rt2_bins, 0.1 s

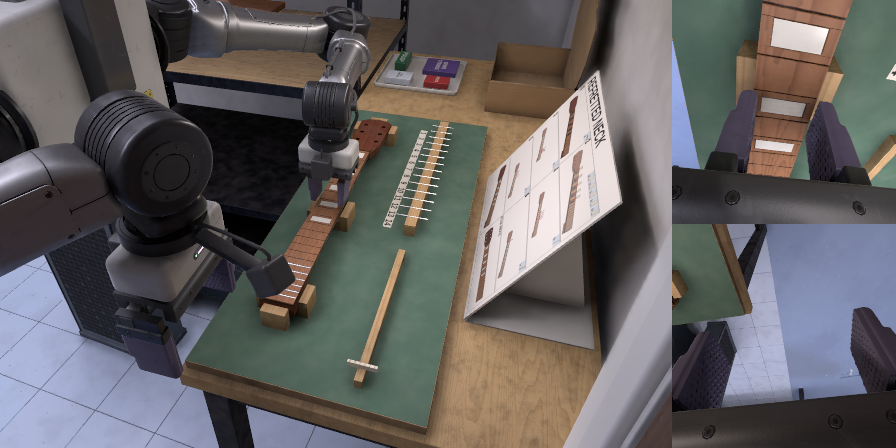R 380 -300 274, 0 0 -100, 0 -100 0, 94. L 364 176 89, 0 0 -100, 100 -2 0, 40. Base. Camera 606 -572 638, -23 75 -62, 96 29 -1

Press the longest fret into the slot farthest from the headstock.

0 128 128 128 128 128 128 0 132 129 128 128 128 128 146 128 128 128
